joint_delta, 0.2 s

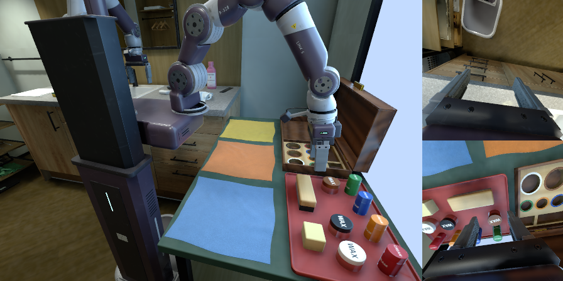R joints 95 25 27 94 3 26 -13, 27 -607 106, 1 -12 -99, 100 9 0, 63. L joints 6 -10 16 126 0 49 0, 306 213 256, -1 0 -100, -10 100 1, 94. Torso joints 700. Base. Camera -540 -509 431, 82 34 -45, 36 -93 -4

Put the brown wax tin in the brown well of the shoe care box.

R491604475396494535515500 L500500500500499500501500 B500500500
